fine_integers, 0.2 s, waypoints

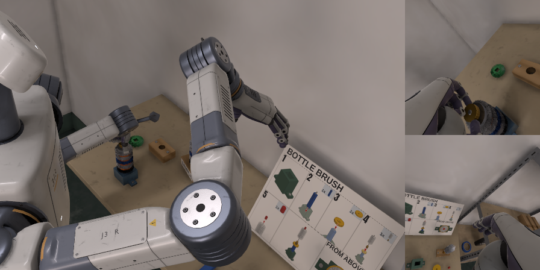R 520 58 1411, 0 0 -100, 100 0 0, 96, tips 15 -12 123, 21 106 124, 4 106 125, -13 107 122, -28 104 102. L 231 575 943, -1 0 -100, 26 -97 0, 14, tips 17 -28 107, 17 -69 108, 7 -43 74, -10 -40 66, -21 -39 60. Base. Camera 299 -742 2116, 11 75 -65, 99 -12 3
51953,5801,141089,-22203,-22188,12,9600,1495,-1203,12306,2111,10564,12424,395,10632,12533,-1254,10667,12163,-2814,10435,10223,23069,57503,94336,-31118,-4129,102,1356,1749,-2757,10689,1722,-6888,10800,668,-4338,7384,-958,-4048,6565,-2092,-3863,5974,0,0,0

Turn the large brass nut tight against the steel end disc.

51768,5872,141167,-22214,-22202,1,9600,1492,-1200,12307,2112,10562,12425,393,10631,12533,-1256,10666,12164,-2815,10434,10224,22910,57601,94336,-31400,1476,-13,0,1849,-3657,10289,1922,-5788,10300,668,-4338,7084,-958,-4048,6265,-2092,-3863,5674,-11,9,2
